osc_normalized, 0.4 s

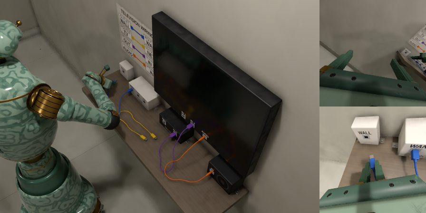R 550 -95 857, 72 3 -69, 4 -100 0, 14. L 215 418 798, 99 -10 -7, -6 -92 38, 110. Base. Camera -383 -1091 2169, 54 38 -75, 57 -82 -1

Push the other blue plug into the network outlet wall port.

[0.272, 0.130, -0.008, 0.006, 0.014, -0.374, 1.00, 0.000, 0.000, 0.000, 0.000, 0.000, 0.000, -1.00, 0.000, 0.000, 0.000]
